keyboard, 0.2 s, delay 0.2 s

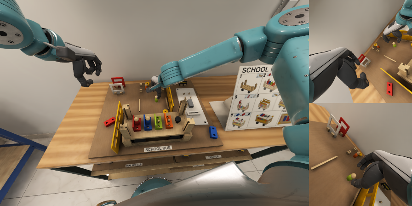R 11 396 403, -2 100 4, -29 -4 95, 44, tips 15 17 124, 24 76 126, 7 76 126. L -212 229 299, 0 100 0, -14 -1 -99, 18, tips 17 -24 106, 17 -70 108, 6 -43 74. Base. Head -16 50. Camera 483, 0 77 64, 100 0 0

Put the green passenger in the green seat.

R> f14 x13 thumb 0 4 0 index 0 -3 0 middle 0 -3 0
